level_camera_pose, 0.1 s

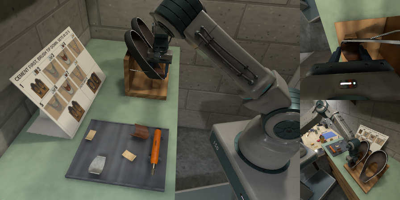R 65 568 828, 1 100 0, -99 1 12, 58. Camera 665, 3 66 75, 100 -4 0
R516642457501600500401501512058

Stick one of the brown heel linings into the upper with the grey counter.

R516643457501600500401501512053
